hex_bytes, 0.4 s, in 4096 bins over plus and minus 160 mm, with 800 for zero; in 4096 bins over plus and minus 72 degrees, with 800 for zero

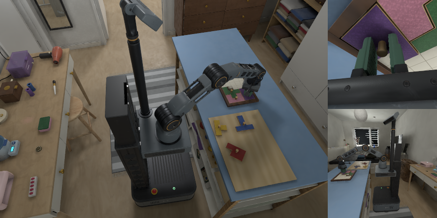R 506 1036 876, 0 100 0, -94 0 33, 21. Base. Camera 1070, -3 81 59, 100 3 0

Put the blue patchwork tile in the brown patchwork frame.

83C8056FD7FC800800B65800800800
